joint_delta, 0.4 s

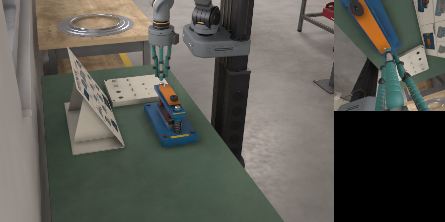R joints -75 29 25 100 -18 66 -81, 355 411 192, 0 0 -100, 95 31 0, 29. Torso joints 785. Base. Camera 643 1928 879, -18 -86 -48, -98 20 1

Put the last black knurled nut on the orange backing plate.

R488486513497507492506496 B500500500
